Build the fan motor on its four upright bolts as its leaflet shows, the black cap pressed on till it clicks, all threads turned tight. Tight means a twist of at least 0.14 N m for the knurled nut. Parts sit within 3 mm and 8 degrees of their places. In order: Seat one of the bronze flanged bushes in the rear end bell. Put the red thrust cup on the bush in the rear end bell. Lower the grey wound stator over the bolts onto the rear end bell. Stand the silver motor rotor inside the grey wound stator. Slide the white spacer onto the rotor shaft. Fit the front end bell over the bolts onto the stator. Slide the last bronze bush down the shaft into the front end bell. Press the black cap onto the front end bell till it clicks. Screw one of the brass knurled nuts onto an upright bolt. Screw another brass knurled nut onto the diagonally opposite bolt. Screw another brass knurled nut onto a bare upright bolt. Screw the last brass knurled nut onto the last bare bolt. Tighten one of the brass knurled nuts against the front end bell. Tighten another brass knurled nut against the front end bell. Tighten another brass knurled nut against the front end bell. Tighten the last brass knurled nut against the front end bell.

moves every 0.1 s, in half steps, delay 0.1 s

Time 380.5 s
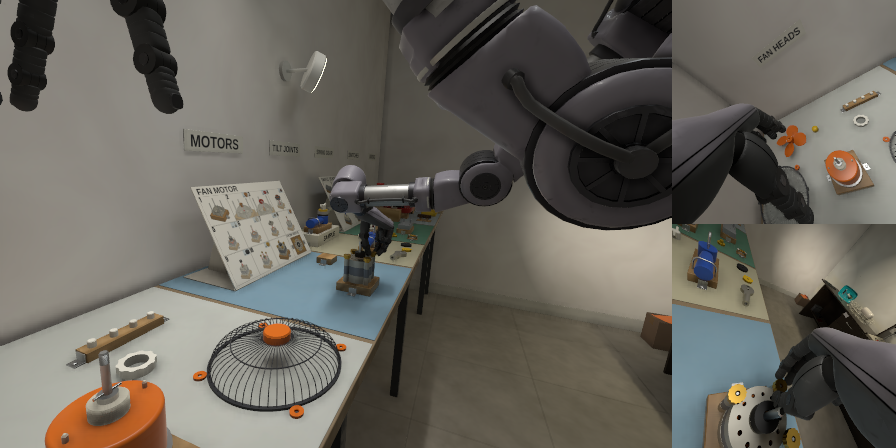C512 R528564472500600500586500552015t514532624i522561625m505562624r489540560l473538555e573507412 L458492303500600500599500484096t515512623i526395624m505394625r484394622l460398603e542496303

R501502496501392499500
R501500499501390499500m500499499
R500500500500386500500
R501500499500388500500i500499499
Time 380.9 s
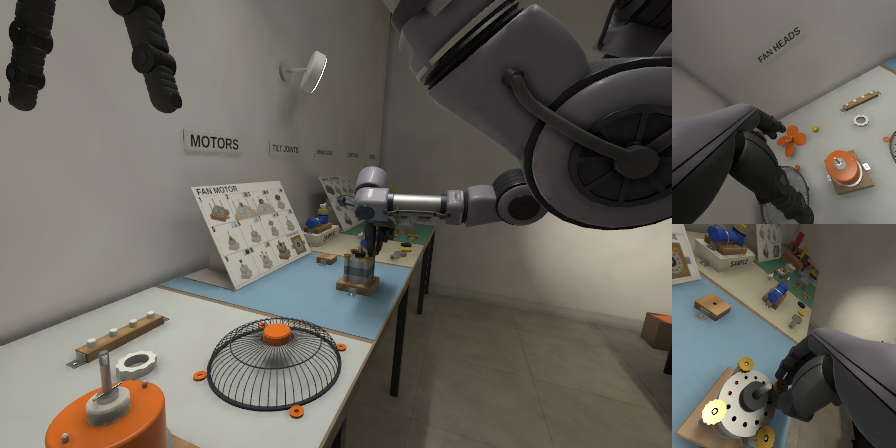C512 R528564472500600500539500592015t516532623i522562625m505562625r489540560l473538555e594516411 L458492303500600500599500484096t515512623i526395624m505394625r484394622l460398603e542496303

R501500499500388500500
R501500499499388501500t499496501i500503501m500502501r500500506l500499504
R501500499499386501500t500502500i500500501m500500501r500500505
R503500500499394501500t500508498i500497499m500497499r500501501l500500501
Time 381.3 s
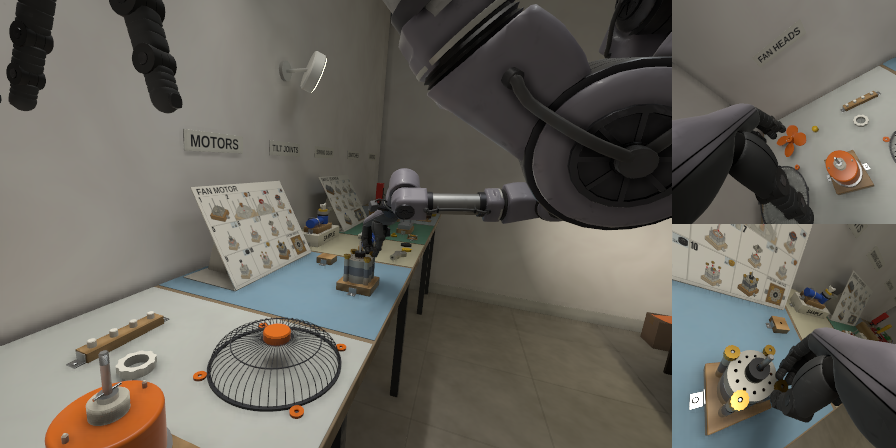C512 R528565471501600501449500586016t516531623i522561624m505562624r489540562l473538556e617512421 L458492303500600500599500484096t515512623i526395624m505394625r484394622l460398603e542496303

R501498501499434501500t501513497i499493498m500494498r500500497l500500497
R499498501499486501500r500500497l500500497
R497500500499542501500m500495498r500500497l500500498
R497500503499588501500t500511497i500495499m500495498r500500497l500500498
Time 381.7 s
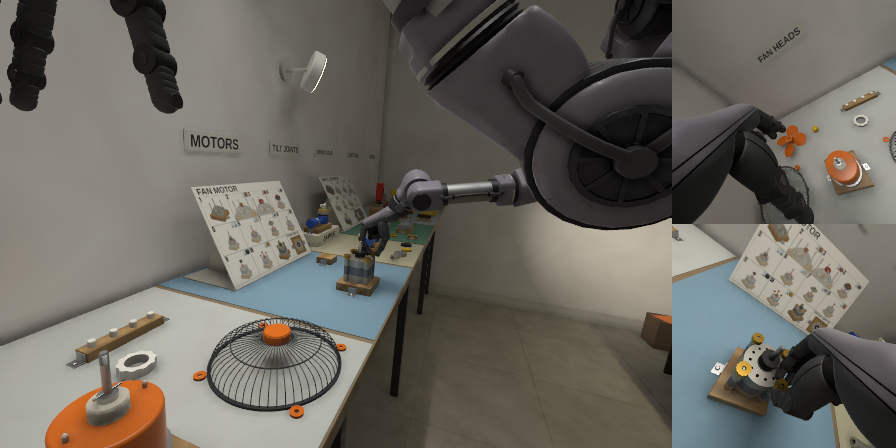C512 R528565471501600501415500552012t516533623i522560624m505561624r489540562l473537556e625504430 L458492303500600500599500484096t515512623i526395624m505394625r484394622l460398603e542496303

R497500503500610503500l500500498
R499498504501614501500m500494498r500501497l500501498
R500498503501612499500l500501498
R500500503500614497500
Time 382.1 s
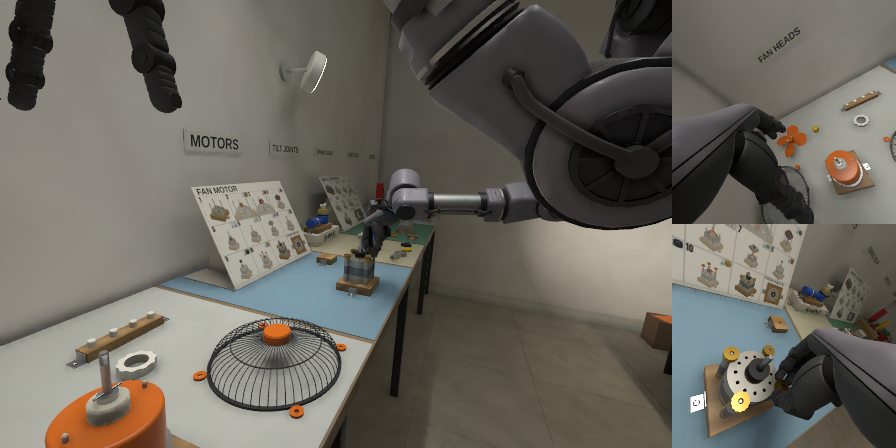C512 R528565471499600500471500596012t515533623i522560625m505561624r489541559l473538554e612514417 L458492303500600500599500484096t515512623i526395624m505394625r484394622l460398603e542496303

R500500503499614499500t502512497i500494499r500501498l500501498
R500500503501614499500t501509498i500496499m500495499r500501499l500501499
R501500501500612497500t501503499i500499499m500498499l500500501
R501500499499606499500t500500499i500501500m500501500r500499501
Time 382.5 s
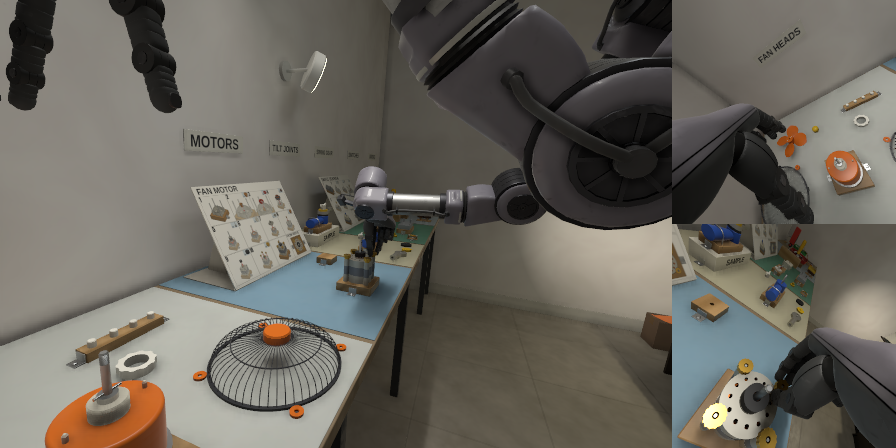C512 R528565472499600500552500586012t515533624i522559625m505561625r488542556l472539551e588514410 L458492303500600500599500484096t515512623i526395624m505394625r484394622l460398603e542496303

R501500499499566499500i500501500
R501500499500518497500t501499500i500501500m500501500
R499500499500458497500t502499500
R499500499499412499500
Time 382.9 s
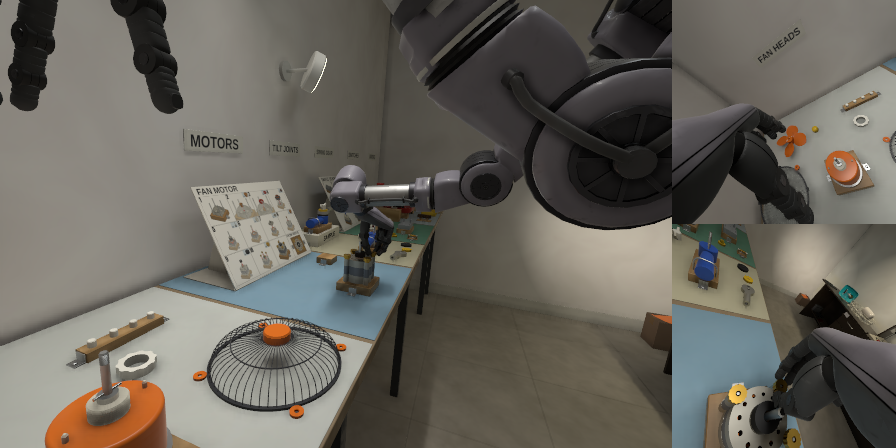C512 R528564472499600501586500552015t513532623i522561625m505562625r488541557l473539553e573507412 L458492303500600500599500484096t515512623i526395624m505394625r484394622l460398603e542496303

R500502497499392499500
R501502499501390499500
R501500499500390500500
R503500500500388500500
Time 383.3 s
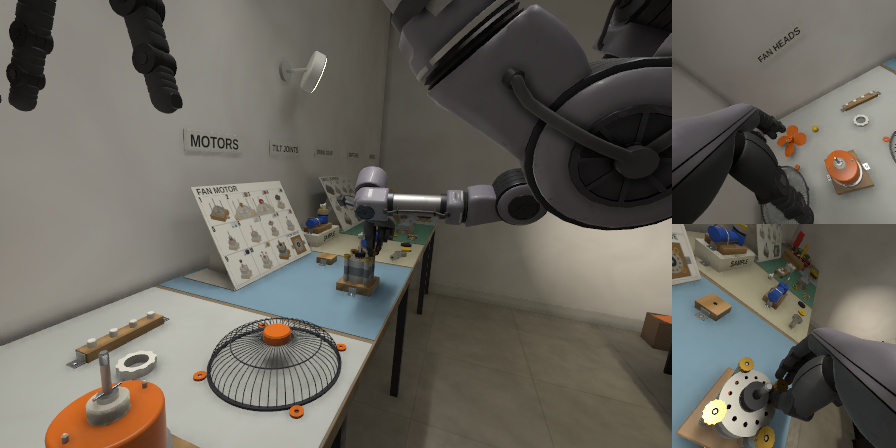C512 R527564472500600500530500595016t515532623i522562625m505563625r488541557l473539553e594516411 L458492303500600500599500484096t515512623i526395624m505394625r484394622l460398603e542496303

R503500500500388500500
R501500499500388500500t500497501m500499500r500499509l500499507
R501500499499388501500m500498500
R501500501499394501500t500503500i500499500r500500506l500499505
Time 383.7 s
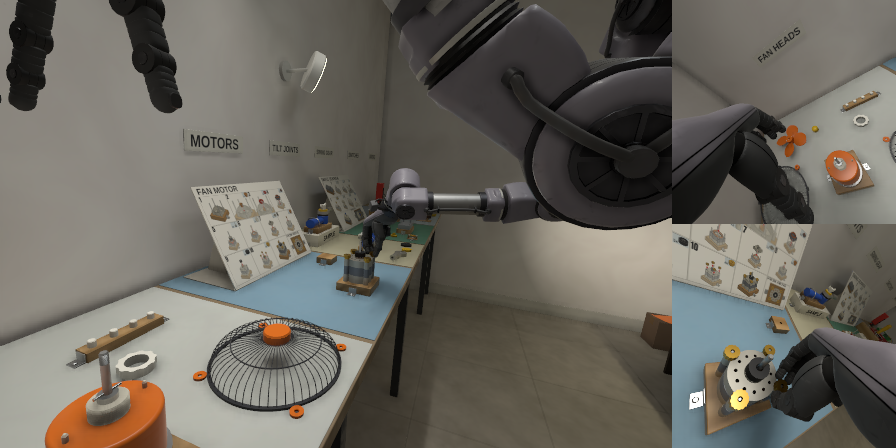C512 R528564471501600501449500586017t515531623i522562625m505563625r489541559l473538554e617512421 L458492303500600500599500484096t515512623i526395624m505394625r484394622l460398603e542496303

R501498501499436501500t501511497i500496499m500495498r500501499l500500498
R500498500497486503500t501515496i499493498m500494497r500500497l500500497
R499502499497542503500r500500497
R499502501499588501500t501507498i500496499m500497499r500500497l500500498
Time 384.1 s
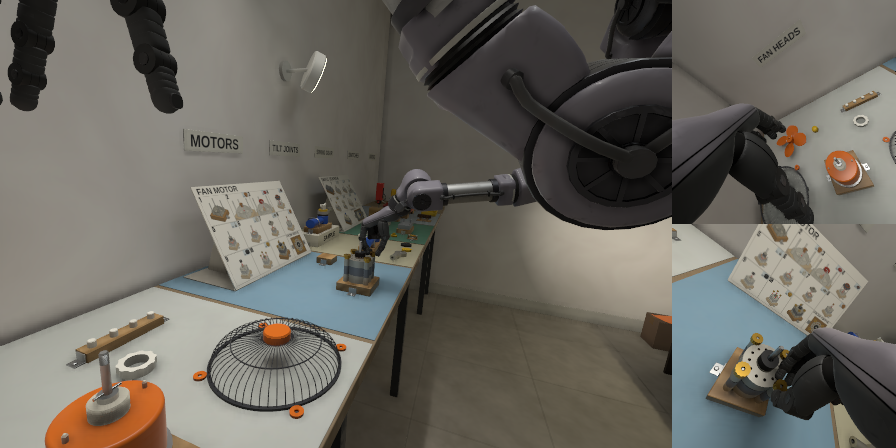C512 R528564471500600501414500552013t515532623i522561625m505561624r489541564l473538558e625504430 L458492303500600500599500484096t515512623i526395624m505394625r484394622l460398603e542496303

R496500502500608500500t501508498i500496499m500496499r500500497l500500498
R497500503500610500500t502510497i500495498r500500497l500500498
R499500501500614500500t502512496i500494498m500495498r500501497l500501498
R499500501501612499500l500501498
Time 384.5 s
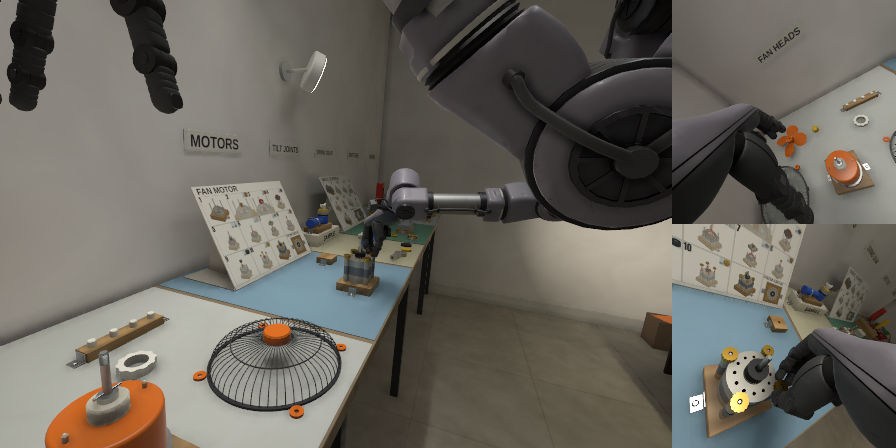C512 R528564471499600500472500596012t514533624i522560625m505560624r489540560l473538555e612514417 L458492303500600500599500484096t515512623i526395624m505394625r484394622l460398603e542496303

R499500501500612497500m500494498r500501498l500501498
R499500501500612497500t502509498i500496499m500496499
R499500501499614499500t501503500i500498500m500498500r500499500l500500501
R500500500499606499500t500499500i500501500m500501500r500499501
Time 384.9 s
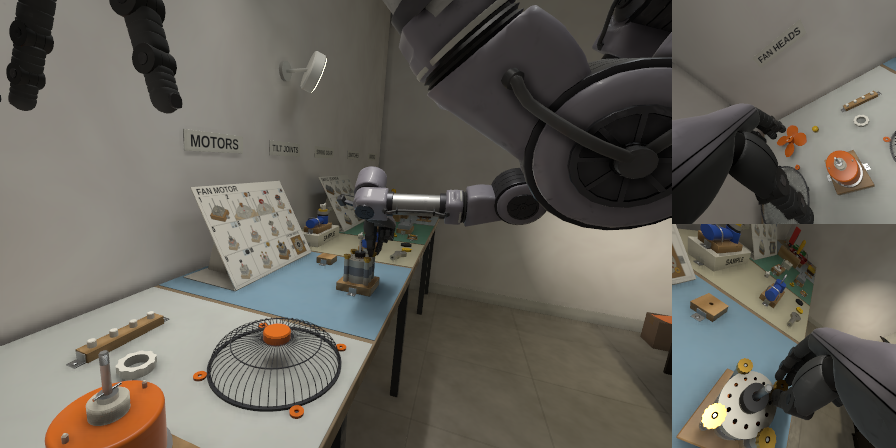C512 R528565472499600500552500586012t514533623i522559624m505560625r488542557l473539552e587514410 L458492303500600500599500484096t515512623i526395624m505394625r484394622l460398603e542496303

R501500499500564497500r500500501
R500500497500516497500t500499499i500501499m500501499
R499502499500458500500
R499502499500412500500t501499500
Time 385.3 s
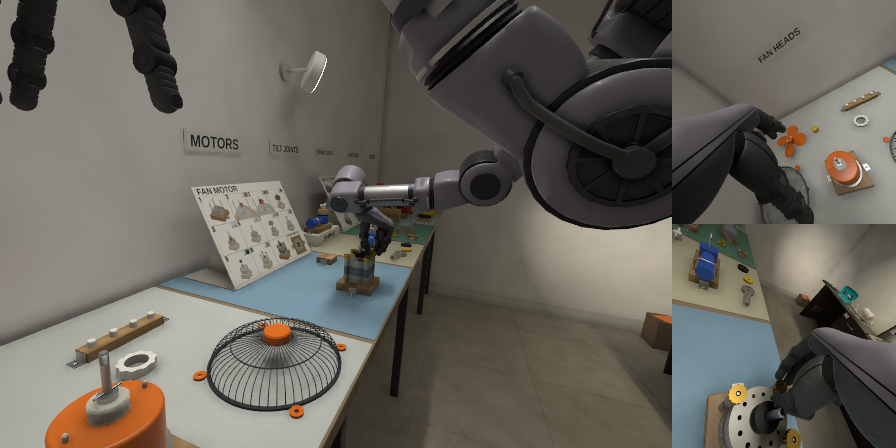C512 R528564472500600501586500552015t514532624i522561625m505562625r488541558l473539554e573507412 L458492303500600500599500484096t515512623i526395624m505394625r484394622l460398603e542496303

R501502496500394497500
R501500499500390497500m500499500
R500500500500388500500t500501500i500499500
R501500499500390500500t500501500
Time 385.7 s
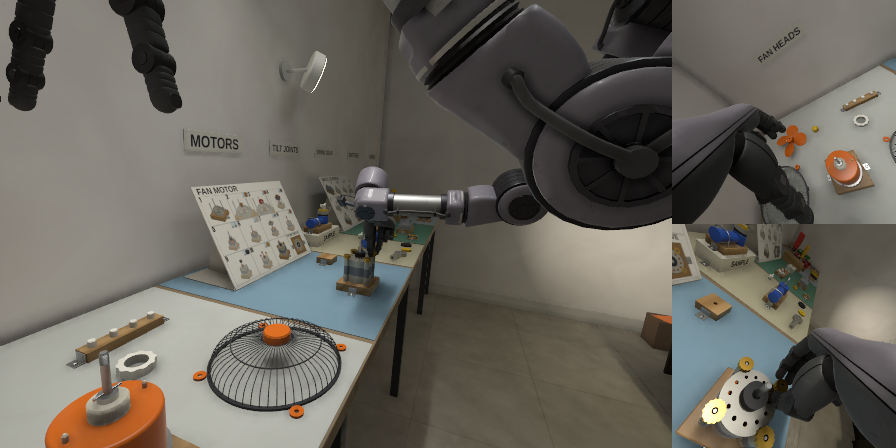C512 R528564472500600500529500596017t515531623i522562624m505563624r488541558l473539554e594516411 L458492303500600500599500484096t515512623i526395624m505394625r484394622l460398603e542496303

R501500499500390500500
R500500500499390501500t500498501i500503501m500500501r500499508l500499506
R503500500499388501500m500497501
R503500500499396501500t501504499i500500501m500499499r500499506l500499504
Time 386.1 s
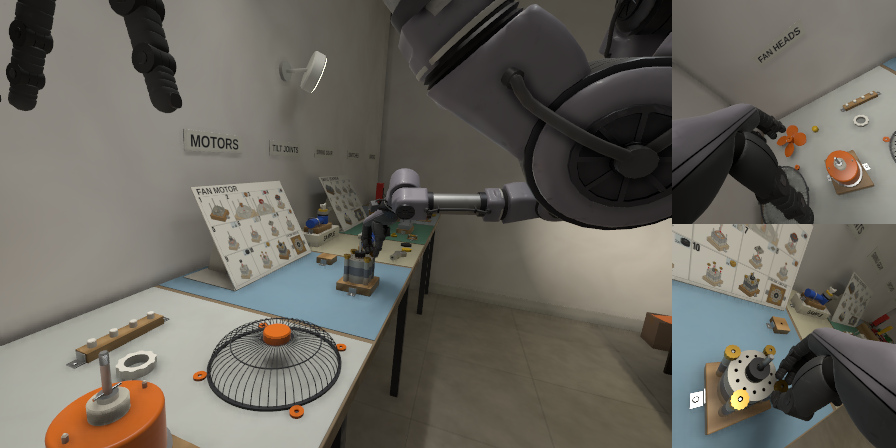C512 R528565471501600501448500586017t515531624i522562624m505562625r488541560l473538555e617512421 L458492303500600500599500484096t515512623i526395624m505394625r484394622l460398603e542496303

R501498501499436501500t501511497i500495499m500496498r500500499l500500499
R499498501497484503500t502515496i499493498m500495497r500500497l500500497
R497500500497542503500t501511497i500496498
R497500500499588501500t501509498i500498499m500496499r500500497l500500498
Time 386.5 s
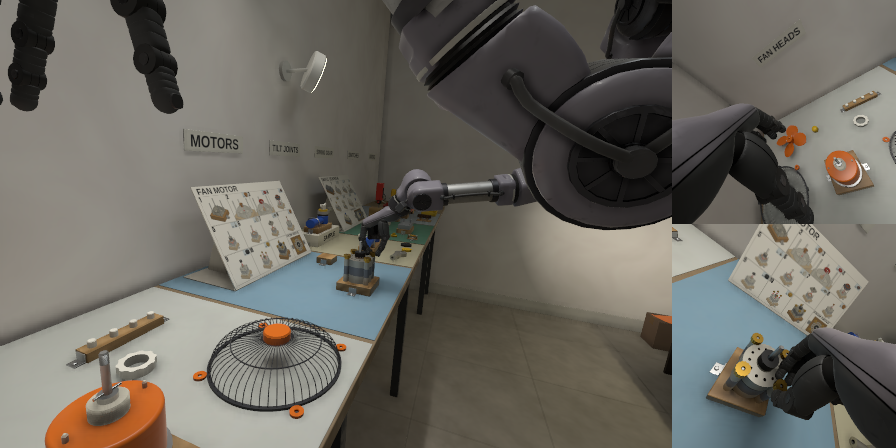C512 R528565471500600501415500552013t515533623i522561625m505561624r489540564l473538558e625504430 L458492303500600500599500484096t515512623i526395624m505394625r484394622l460398603e542496303

R496500502500610500500t501510497i500497499r500500497l500500498
R497500503500614500500t501511496i500496499m500495498l500500498
R497500503500616500500t502512496m500494498r500501497l500500498
R497500503501612499500t502513496i500495499l500501498
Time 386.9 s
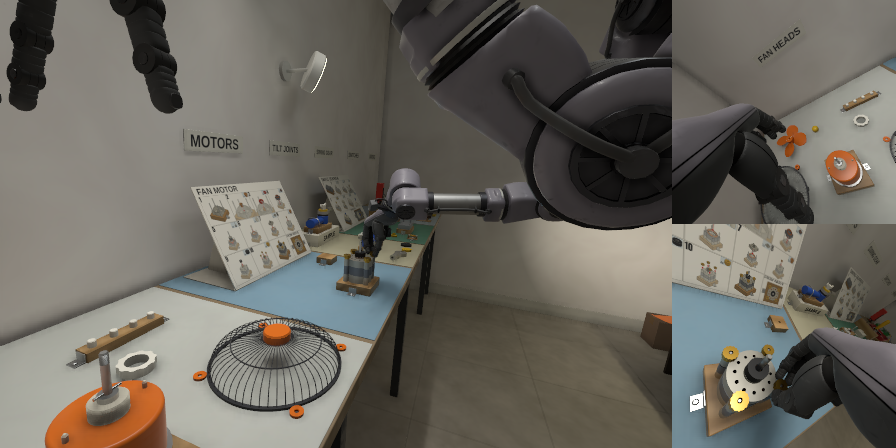C512 R528565471499600500471500596013t515533624i522561624m505561624r489540560l473538555e612514417 L458492303500600500599500484096t515512623i526395624m505394625r484394622l460398603e542496303

R499500501501614499500r500501497l500501498
R499500501501616499500t501510497i500497499m500496498
R499500501499614499500t500503499i500499499m500498499r500500501l500499500
R500498500499604499500t500499500i500501500m500501500l500499501
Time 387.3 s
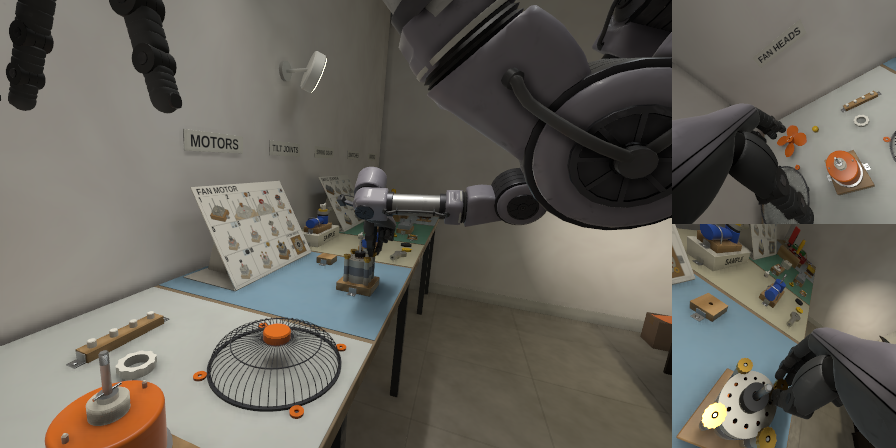C512 R528565472499600500543500590012t515534623i522560625m505561625r488541557l473538553e587514410 L458492303500600500599500484096t515512623i526395624m505394625r484394622l460398603e542496303

R500498500500566497500
R501498499501526499500t501499500i500501500l500500501
hold
hold
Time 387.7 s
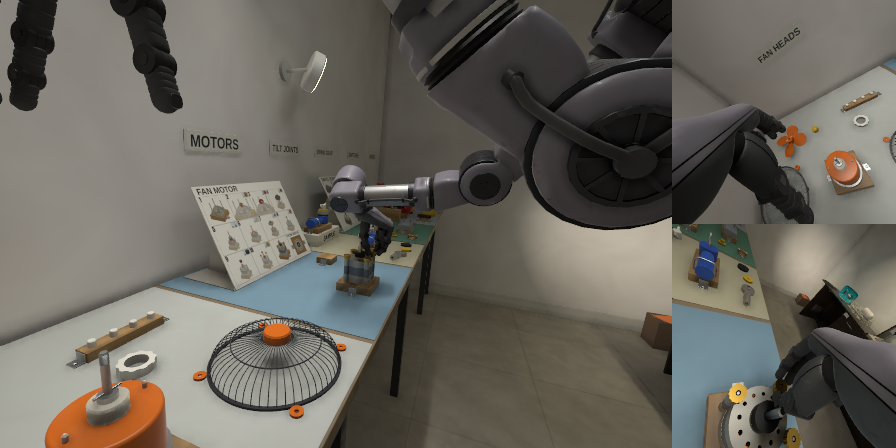C512 R528564472499600500586500551015t513532624i522562625m505562625r488541559l473537553e573507412 L458492303500600500599500484096t515512623i526395624m505394625r484394622l460398603e542496303

R496500502499454499500
R497500500499408499500
R501502496501390499500
R501502499501388499500i500499500
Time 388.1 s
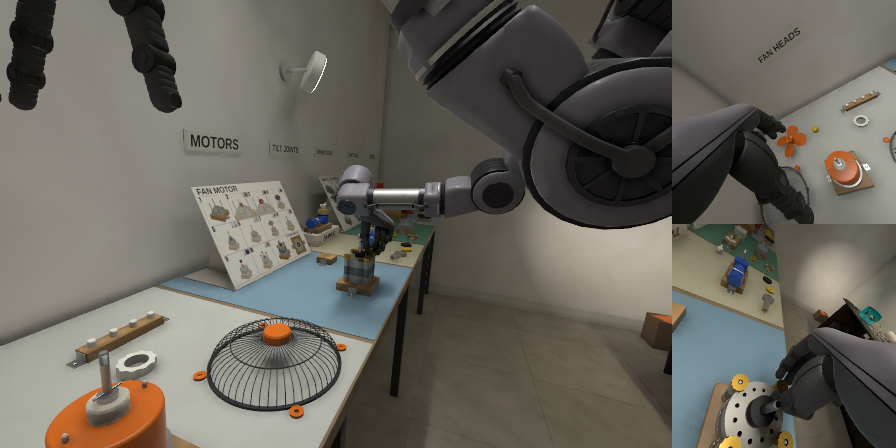C512 R527564472499600500573501568015t515532623i522562624m505563625r488541559l473538554e582512411 L458492303500600500599500484096t515512623i526395624m505394625r484394622l460398603e542496303

R500500500500390500500
R500500500500388500500
R501500499501388501500
R501500499500388503500t500498501i500501501r500499507l500500506
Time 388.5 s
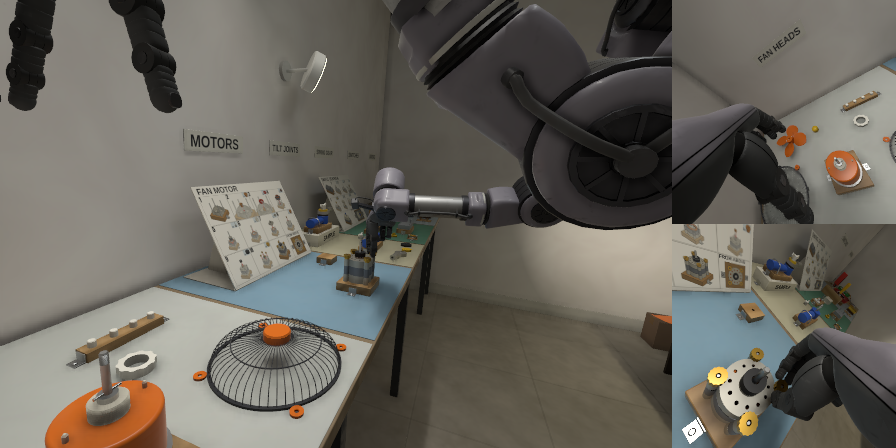C512 R528565471501600500488500599016t515531624i522561624m505562625r488541559l473538554e606516414 L458492303500600500599500484096t515512623i526395624m505394625r484394622l460398603e542496303

R503500500499390501500i500498501m500501501
R503498500499398501500t500503499i500501500m500499500l500500504
R501498501499436501500t501511497i500496498m500495498r500500499l500501499
R501500501499484501500t501516495i500494498m500492497r500500497l500500497
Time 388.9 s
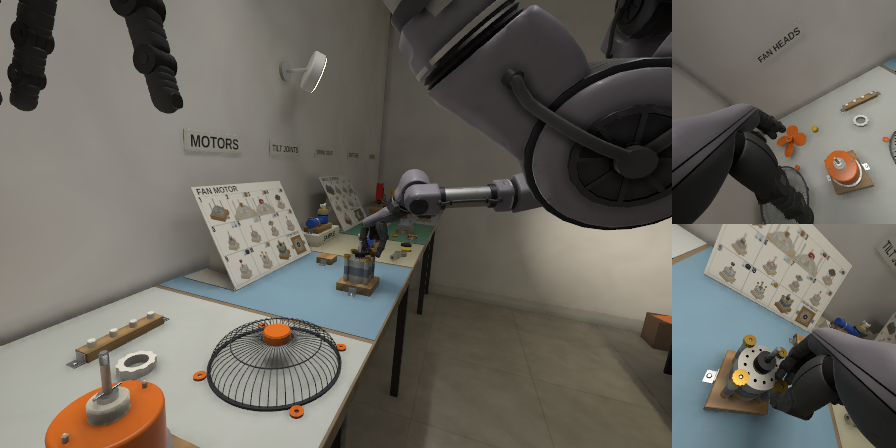C512 R528565471500600501419499559017t515530624i522561625m505563625r489540565l473538559e624506428 L458492303500600500599500484096t515512623i526395624m505394625r484394622l460398603e542496303

R497502500497544500500
R497500500497590500500r500500497l500500498
R497500500500608500500r500500497l500500498
R499502501501612501500l500500498
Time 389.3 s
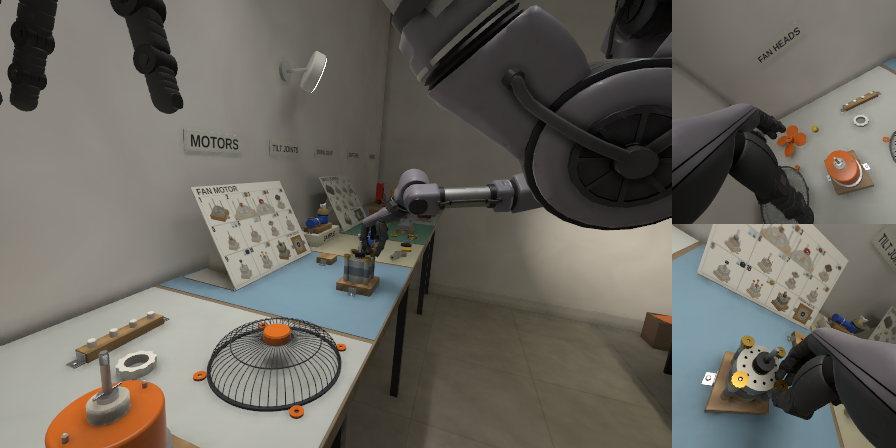C512 R528564471500600500435500576012t514533623i522560625m505561625r489540562l473538556e621509424 L458492303500600500599500484096t515512623i526395624m505394625r484394622l460398603e542496303

R499500501500612500500r500501497l500500498
R500500503500614500500
R500502503501612499500t503513497r500501497l500501498
R499500501500612497500t502510497i500497499m500495498
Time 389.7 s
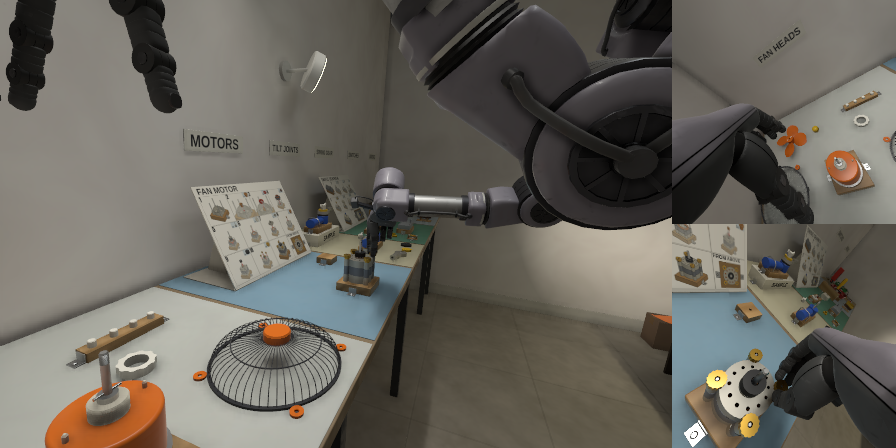C512 R528564471499600500503500600012t514533623i522560625m505561625r488541559l473538554e600516412 L458492303500600500599500484096t515512623i526395624m505394625r484394622l460398603e542496303

R500500500499612499500t501503499i500499500m500498500r500500501l500499500
R500500500499606499500t500500499i500501500m500501500l500499501
R501500499500566497500t500499500
R501500499500516497500t500499500i500501500m500501500
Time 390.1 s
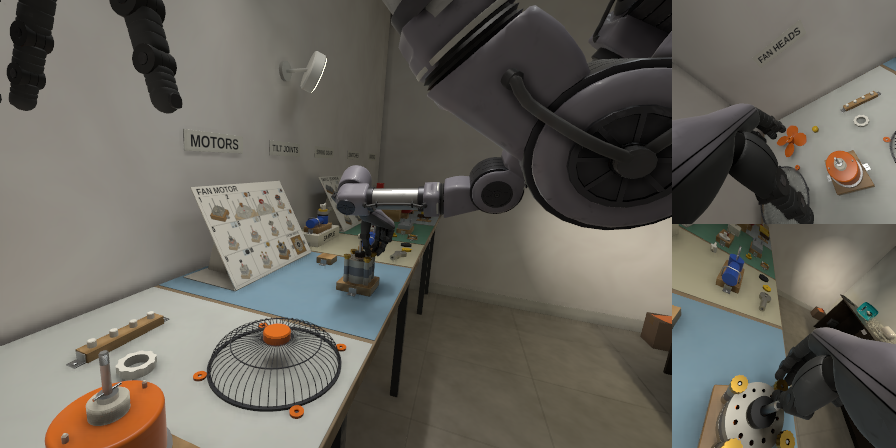C512 R528564472499600501581501559014t514533623i522560625m505562625r488541558l473538553e576508411 L458492303500600500599500484096t515512623i526395624m505394625r484394622l460398603e542496303

R499502499499460499500i500501500
R499502499499414499500t501499500
R501502496501394499500
R503502497501390499500m500500499
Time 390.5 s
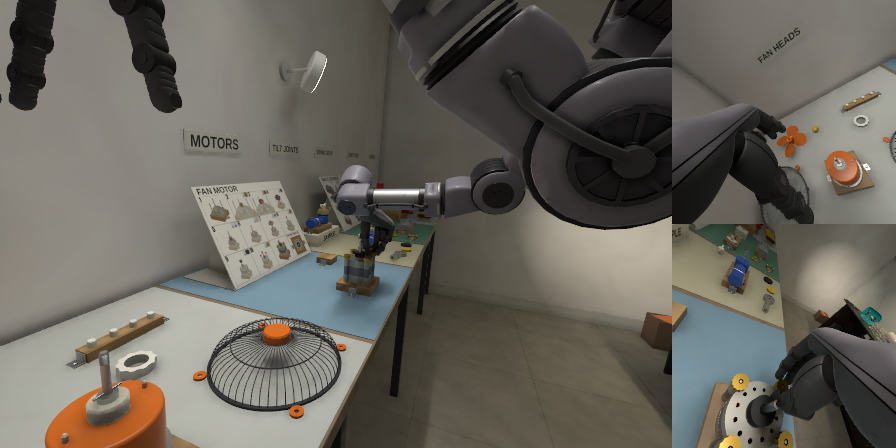C512 R527564472499600500565501576016t514532623i522562625m505563625r488541559l473538554e582512411 L458492303500600500599500484096t515512623i526395624m505394625r484394622l460398603e542496303

R500500500500390500500
R500500500500388500500t500501500
R501500499501390501500t500501500
R503500500499388501500t501498501m500500501r500499507l500500506
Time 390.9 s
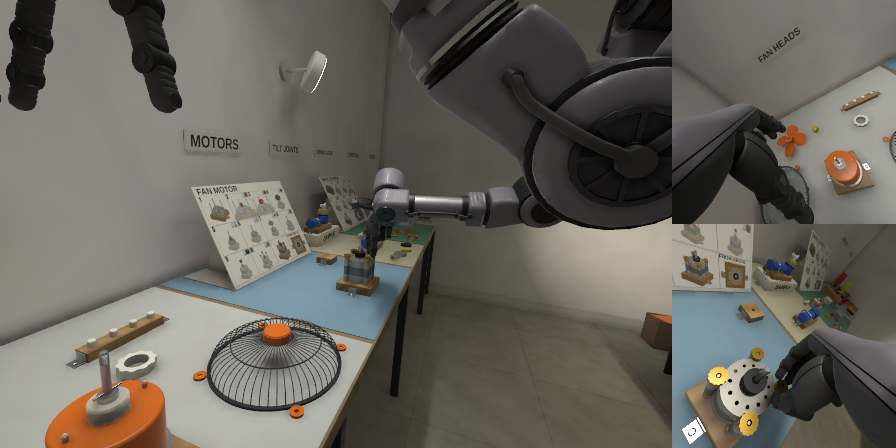C512 R528565471501600500488500599017t514531624i522562625m505563624r488541559l473538554e606516414 L458492303500600500599500484096t515512623i526395624m505394625r484394622l460398603e542496303

R503500500499386501500i500497501m500497501
R501498501499394501500m500496501
R500498500499436501500t500504499i500499499m500499499
R500498500499486501500t501511497i500497498m500497498r500500499l500500498
